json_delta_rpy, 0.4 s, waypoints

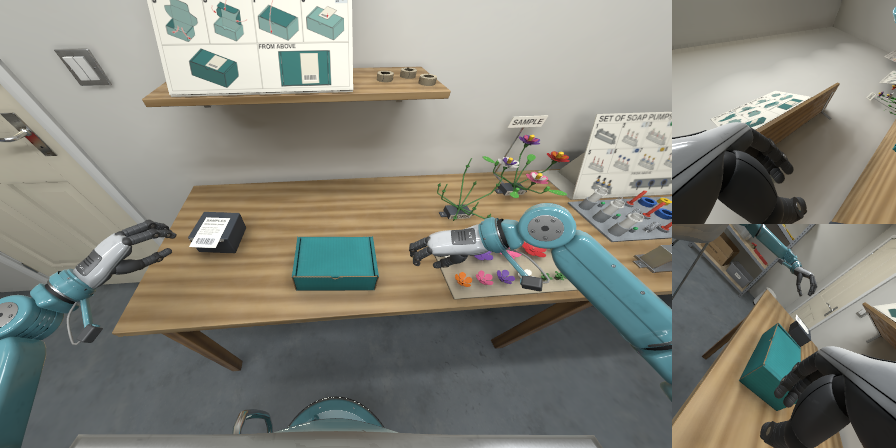R 431 -215 137, 19 10 -98, 18 97 14, 30, tips 15 24 125, 21 69 125, 4 69 126. L 449 380 184, 70 -43 -57, -45 36 -82, 29, tips 15 -25 124, 21 -69 125, 4 -69 125. Base. Head 0 48. Camera 145 0 586, 67 0 -74, 0 -100 0

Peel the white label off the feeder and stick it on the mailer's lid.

{"right": {"thumb": {"thumb_x": 0.2, "thumb_y": 0.0, "thumb_z": 0.1}, "index": {"index_x": -0.3, "index_y": 0.0, "index_z": 0.7}, "middle": {"middle_x": 0.5, "middle_y": -0.1, "middle_z": 0.0}}, "left": {"position": {"x": 12.1, "y": 38.4, "z": -39.1}, "rotation": {"roll": -6.6, "pitch": -3.8, "yaw": 6.0}, "grip": 0.31, "thumb": {"thumb_x": 0.5, "thumb_y": 0.0, "thumb_z": 0.3}, "index": {"index_x": 0.0, "index_y": -0.1, "index_z": 0.0}, "middle": {"middle_x": 0.0, "middle_y": -0.2, "middle_z": 0.1}}, "head": {"pan": -0.1, "tilt": -0.2}}
